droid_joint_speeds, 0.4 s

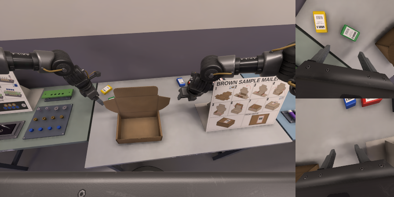R joints 89 32 -114 105 -58 -24 -27, 551 -218 98, 32 4 -95, 12 -99 0, 60. L joints 95 40 -125 97 -47 1 -88, 549 291 96, 12 -17 -98, -81 -59 1, 89. Torso joints 851. Base. Head 0 54. Camera 123 2 687, 58 0 -81, 0 -100 0

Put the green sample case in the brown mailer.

[-0.07, -0.19, -0.03, -0.88, 0.33, 0.32, -0.62, 0.46, -0.13, -0.36, -0.02, -0.42, 0.10, 0.22, -0.43, 0.19, 0.004, 0.000, 0.000, 0.000, 0.00, 0.00]
